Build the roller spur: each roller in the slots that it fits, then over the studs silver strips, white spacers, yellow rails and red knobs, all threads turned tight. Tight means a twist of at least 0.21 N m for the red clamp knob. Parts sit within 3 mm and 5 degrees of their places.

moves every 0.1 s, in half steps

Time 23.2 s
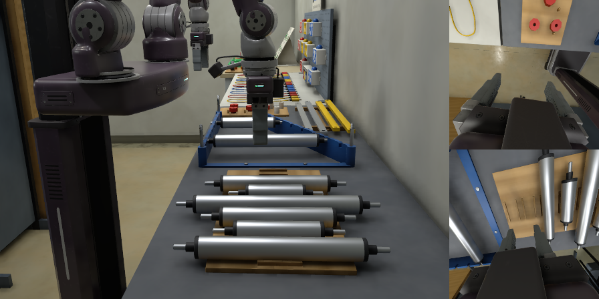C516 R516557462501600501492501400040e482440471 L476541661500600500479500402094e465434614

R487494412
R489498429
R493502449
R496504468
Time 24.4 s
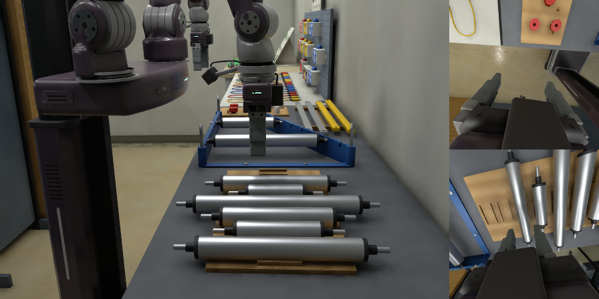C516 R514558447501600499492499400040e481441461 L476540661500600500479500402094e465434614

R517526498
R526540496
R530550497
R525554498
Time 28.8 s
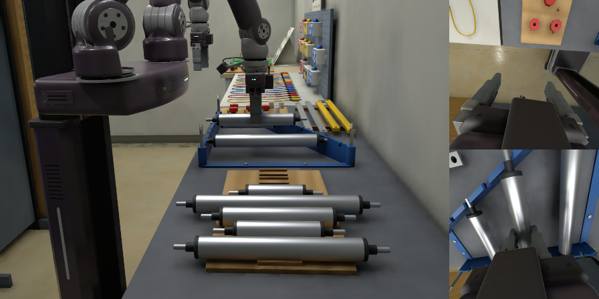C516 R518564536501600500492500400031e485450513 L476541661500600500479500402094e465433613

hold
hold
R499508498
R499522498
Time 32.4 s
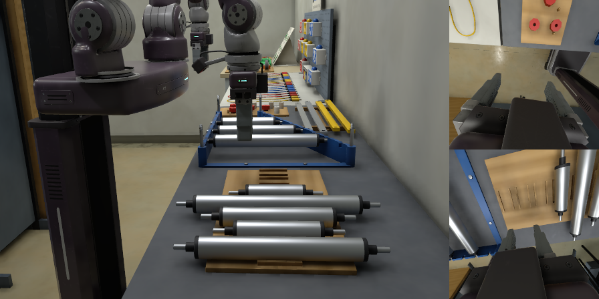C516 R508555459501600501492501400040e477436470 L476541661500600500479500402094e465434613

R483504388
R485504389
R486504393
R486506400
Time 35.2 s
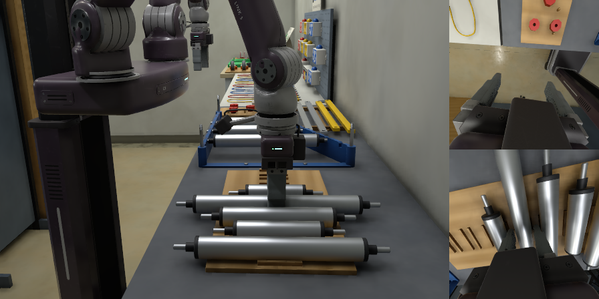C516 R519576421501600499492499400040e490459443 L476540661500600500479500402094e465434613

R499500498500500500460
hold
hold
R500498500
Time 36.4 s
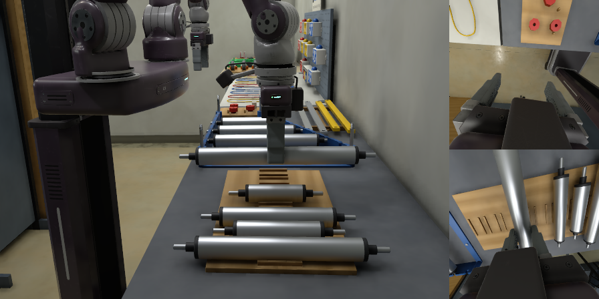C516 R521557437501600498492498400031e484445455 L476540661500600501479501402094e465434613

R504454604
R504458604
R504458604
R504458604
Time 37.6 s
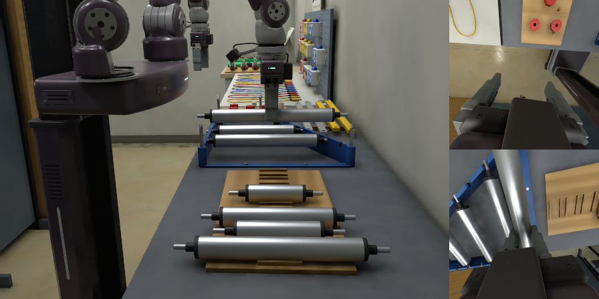C516 R525555497500600499492499400031e484440489 L476541661500600500479500402094e465434613

R499560506
R498538500
R498522500
R498510500
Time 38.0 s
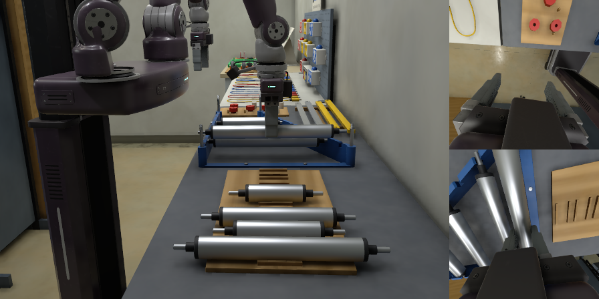C516 R525563498501600500492500400031e490446491 L476541661500600500479500402094e465434613

hold
R499500498
hold
hold
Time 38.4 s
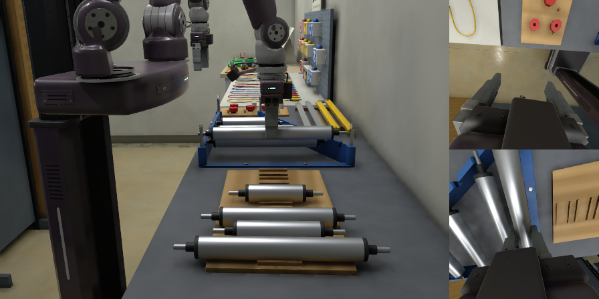C516 R525564498501600500492500400031e490447491 L476541661500600500479500402094e465434613

hold
R498508500
R496522499
R496528499
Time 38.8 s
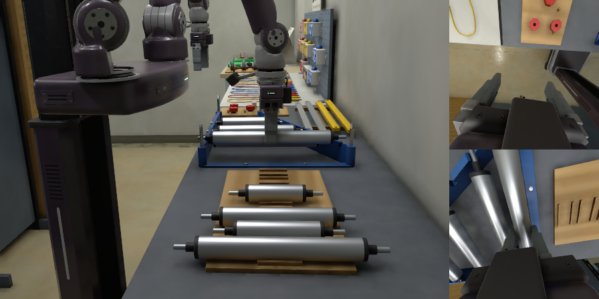C516 R525567498501600500492500400031e492448491 L476541661500600500479500402094e465434613

R499526498
R499518498
R499510498
R498504500
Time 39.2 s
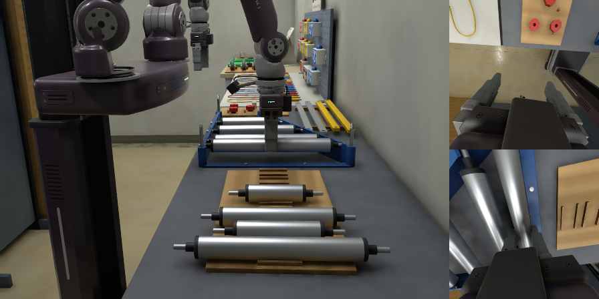C516 R525572498501600500492500400031e494452492 L476541661500600500479500402094e465434613

hold
hold
hold
R499500498500500500510
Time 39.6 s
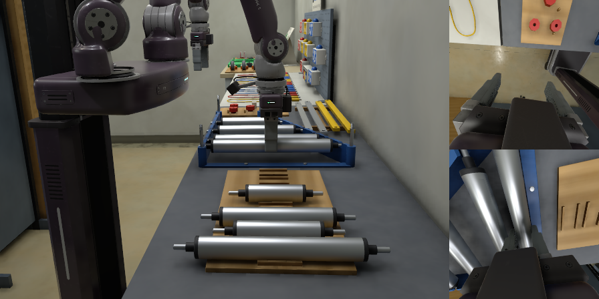C516 R525572498501600500492500400036e494452492 L476541661500600500479500402094e465434613

R499500498500500500509
hold
hold
R499490498
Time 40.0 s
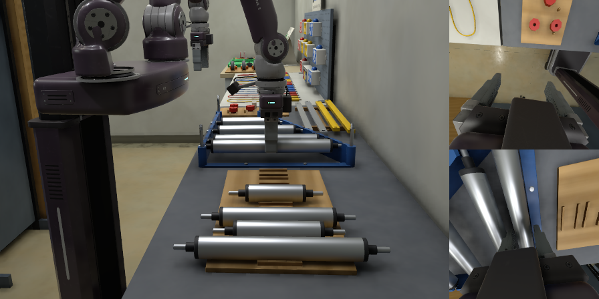C516 R525572498501600500492500400040e494452492 L476541661500600500479500402094e465434613

R499474498
R497458487
R494450467
R492450442
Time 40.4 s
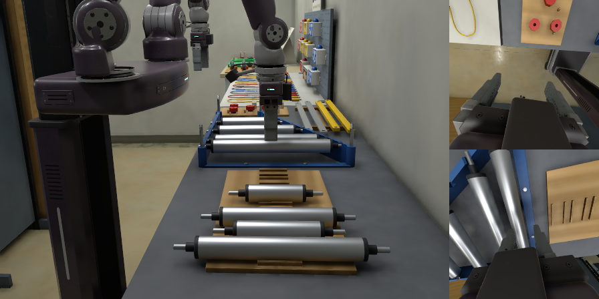C516 R524563493501600500492500400040e490446489 L476541661500600500479500402094e465434613

R490458419
R488466402
R486474395
R486480395
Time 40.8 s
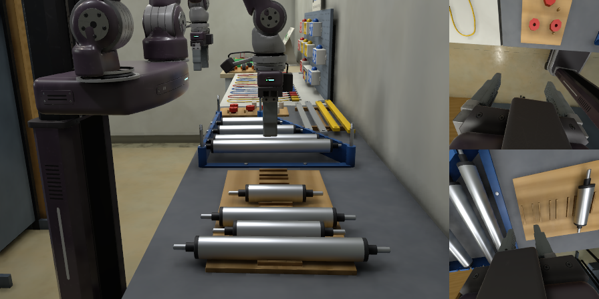C516 R522556473501600500492501400040e485440477 L476540661500600500479500402094e465434613

R486484395
R488486394
R488490392
R487496391
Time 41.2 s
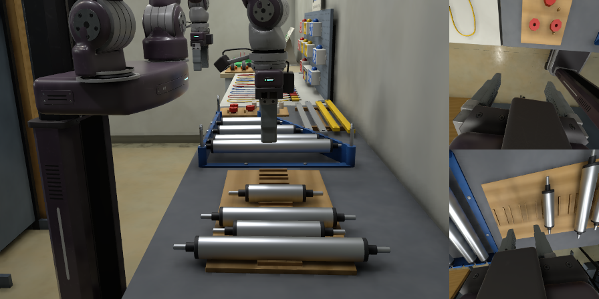C516 R519553450501600500492500400040e481439465 L476541661500600500479500402094e465434613

R487502391
R487506391
R487508391498500500500
R487508396
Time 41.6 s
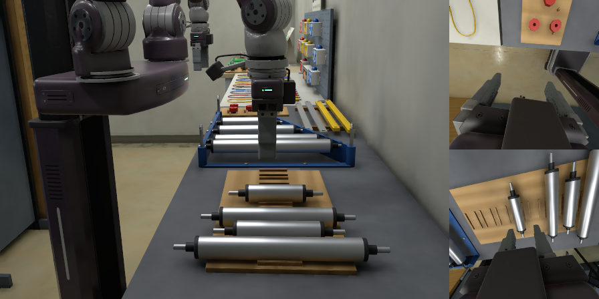C516 R516554427501600500492500400040e480442453 L476540661500600500479500402094e465434613

R488510402
R488510417
R492510436
R493510455
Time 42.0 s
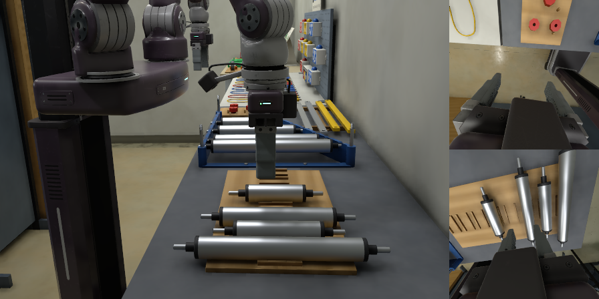C516 R514556413501600500492500400040e479447443 L476540661500600500479500402094e465434613

R496510474
R499508489
hold
hold
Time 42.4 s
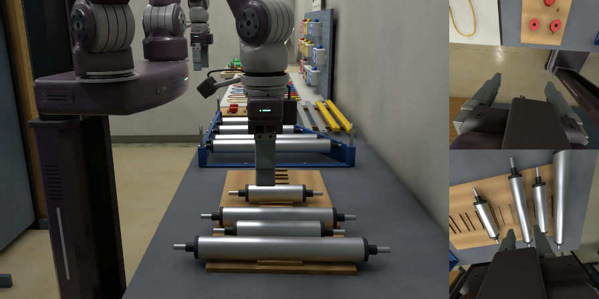C516 R514558409501600499492499400040e479449441 L476540661500600500479500402094e465434613

R498500500
hold
hold
hold
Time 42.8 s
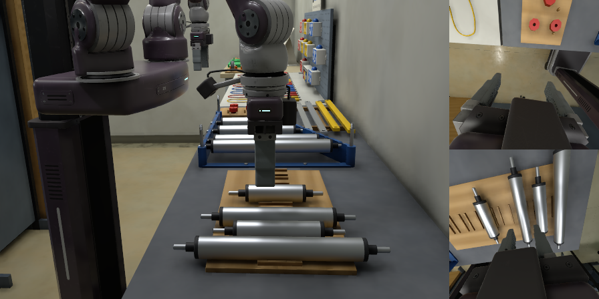C516 R514558409501600499492499400040e479449441 L476540661500600500479500402094e465434613

R504512499
R511526499
R517542498
R519554499
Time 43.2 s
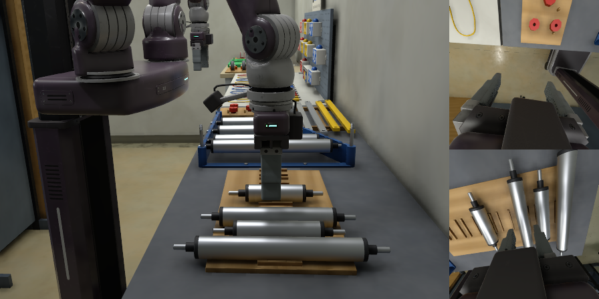C516 R516565409501600499492499400040e482453439 L476540661500600500479500402094e465434613

R515556500
R508548500
R504534499
R500522500
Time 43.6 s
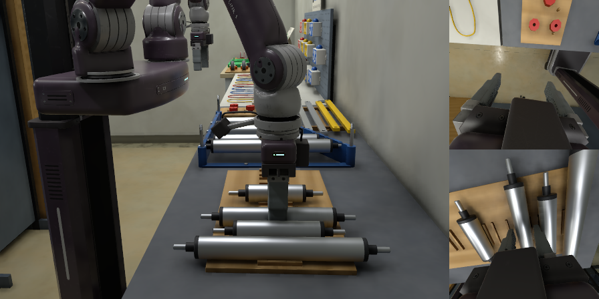C516 R518575409500600499492499400040e487461436 L476540661500600500479500402094e465434613

R498510500
R498504500
hold
hold
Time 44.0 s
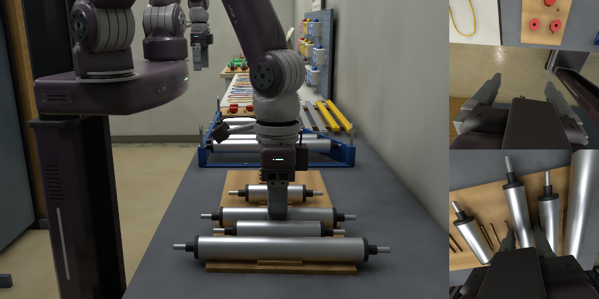C516 R518576409501600499492499400040e487463436 L476540661500600500479500402094e465434613

hold
R500498500500500500460
hold
hold
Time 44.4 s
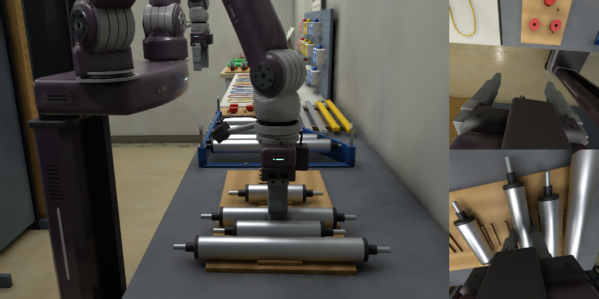C516 R518576409501600499492499400031e487463436 L476540661500600500479500402094e465434613

hold
R498490500
R498472501
R498456514
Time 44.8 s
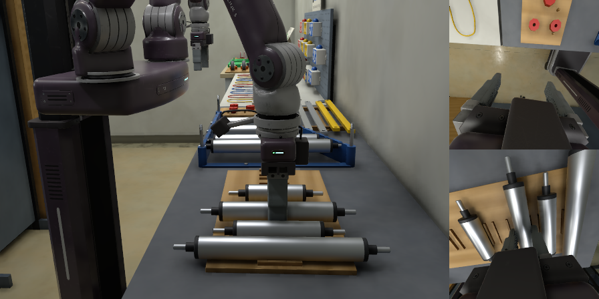C516 R518572409501600499492499400031e486461437 L476540661500600501479501402094e465434613

R498446539
R498446565
R496452590
R497458602
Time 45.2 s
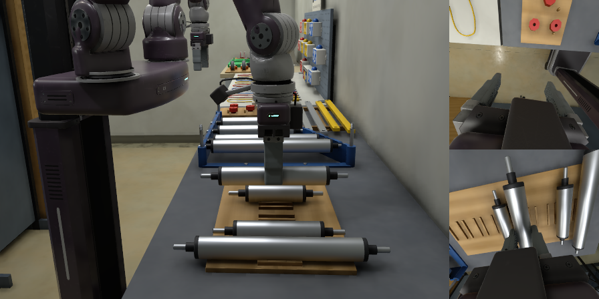C516 R518563422501600498492499400031e484450446 L476540661500600501479501402094e465434613

R496460604
R496464606
R496464606
R496464606
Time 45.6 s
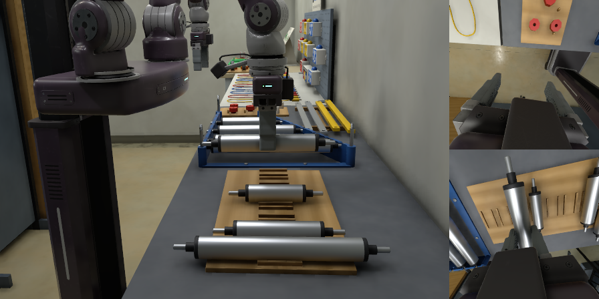C516 R518554447501600498492498400031e481441461 L476540661500600501479501402094e465434613

R496464606
R496468606
R497470607
R497478609
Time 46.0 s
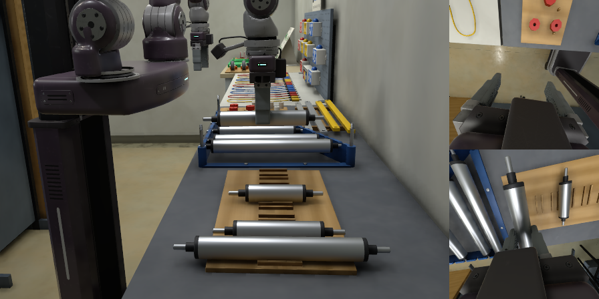C516 R518548471501600498492499400031e477435474 L476541661500600501479501402094e465434613

R497486611
R495498610
R497508609e513502553 Le500502500
R497518609
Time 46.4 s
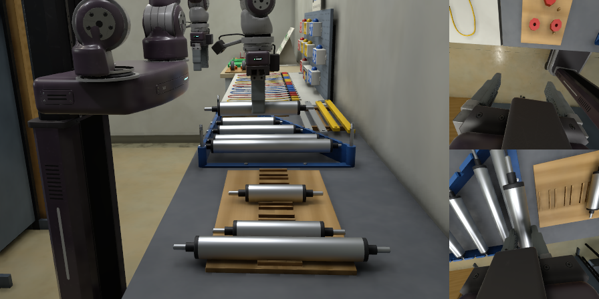C516 R517548494501600499492499400031e477434486 L476541661500600500479500402094e465434613

R497524609
R497526607
R496524606
R495524608
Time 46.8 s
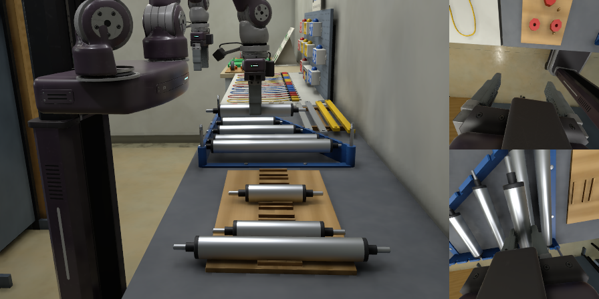C516 R516554518501600499492499400031e480439499 L476541661500600501479500402094e465434613

R497526609
R498526605
R497524600
R496522588
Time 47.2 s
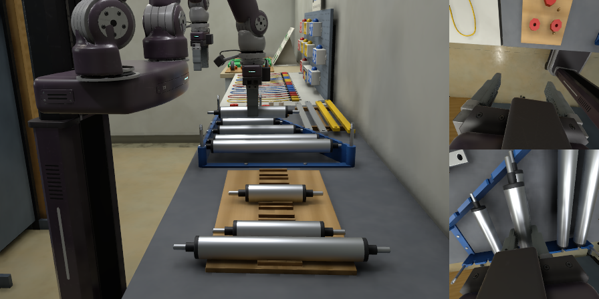C516 R516560540501600499492499400031e482446513 L476541661500600501479500402094e465434613

R497520569
R498516547
R499512527
R499508510
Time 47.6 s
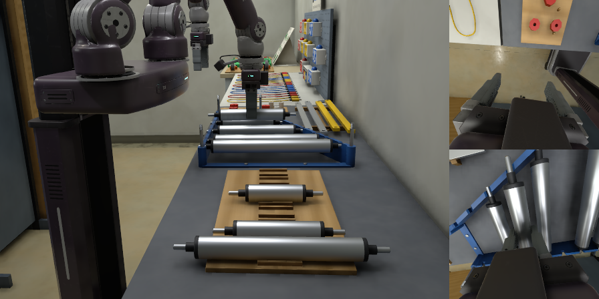C516 R516563549501600500492500400031e483451520 L476541661500600500479500402094e465434613

R500504502
hold
hold
R498498500
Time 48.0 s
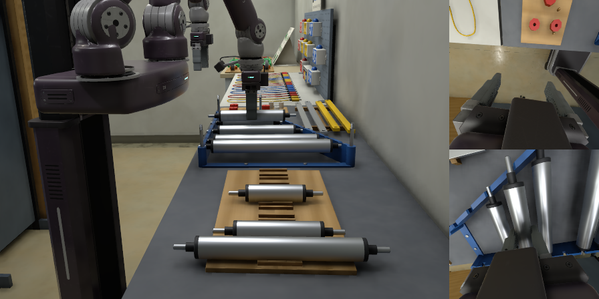C516 R516564549501600500492500400031e483452520 L476541661500600500479500402094e465434613

hold
hold
R499510498
R499522498
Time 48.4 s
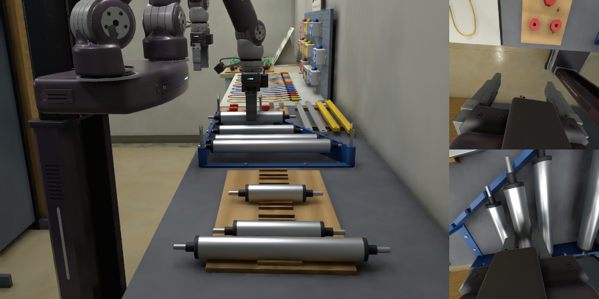C516 R516565549501600500492500400031e484453521 L476540661500600500479500402094e465434613

R498528500
R498526500
R498518500
R499510498
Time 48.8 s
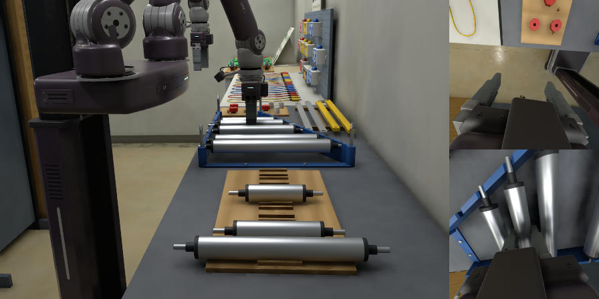C516 R516571549501600500492500400031e485457523 L476541661500600500479500402094e465434613

R499504498
hold
hold
R500500498500500500510
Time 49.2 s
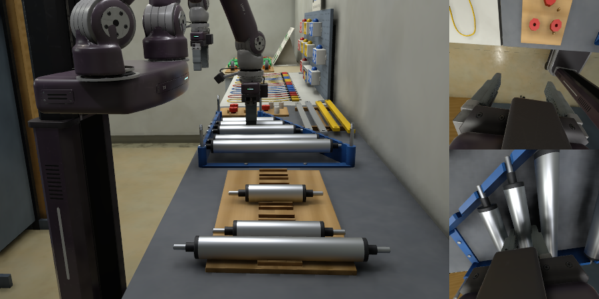C516 R516572549501600500492500400031e486457523 L476541661500600500479500402094e465434613

R500500498500500500509
hold
R498498500
R498496500
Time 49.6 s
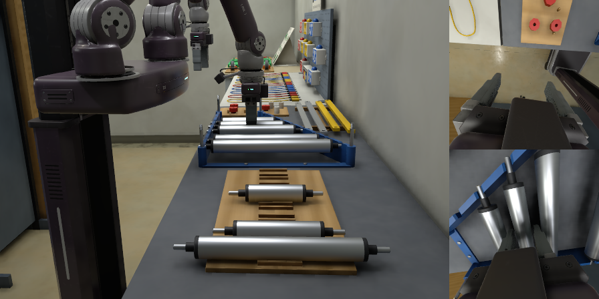C516 R516572549501600500492500400040e486458523 L476541661500600500479500402094e465434613

R499480498
R500464494
R499448479
R498440460
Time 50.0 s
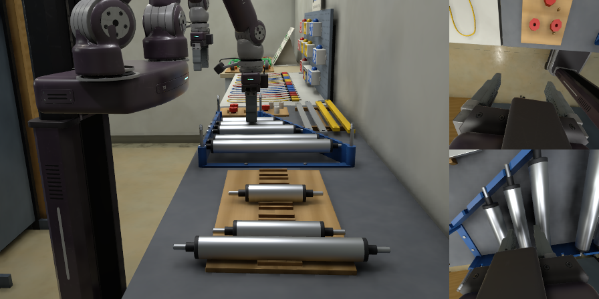C516 R516563547501600501492501400040e484452520 L476541661500600500479500402094e465434613

R499448432
R501466405
R501482391
R500494386
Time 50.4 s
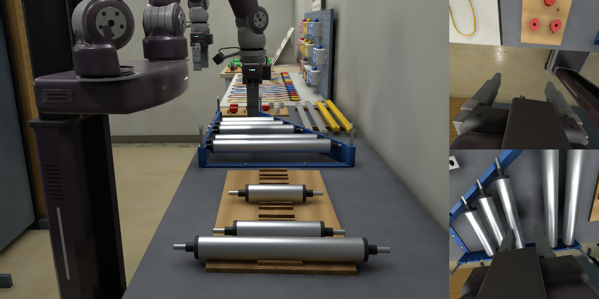C516 R516557527501600501492501400040e481443508 L476540661500600500479500402094e465434613

R500498386
R500500386
R500500386
R500500386
